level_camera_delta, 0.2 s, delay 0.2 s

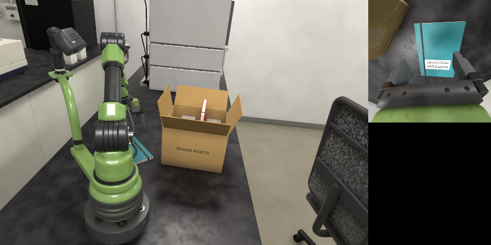R -173 456 790, 20 98 -8, -71 9 -69, 94. Camera 1416, 4 47 88, 100 -8 0

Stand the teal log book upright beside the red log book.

R481564500491513506500
